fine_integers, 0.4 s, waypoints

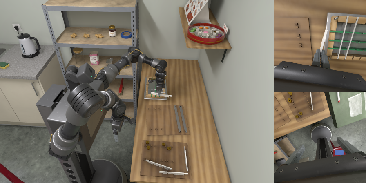R 289 -40 331, 0 0 -100, 0 -100 0, 110. L 443 589 102, -1 -1 -100, 3 100 -1, 4. Base. Camera 550 -721 1268, -17 73 -66, 98 22 -1
28882,-4046,33091,31415,2,-11,11000,44310,58927,10156,-468,-31362,145,428,0,0,0

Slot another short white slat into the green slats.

28894,-4049,33094,31413,3,-16,11000,38227,73047,9009,2130,-31307,66,0,1,0,-2
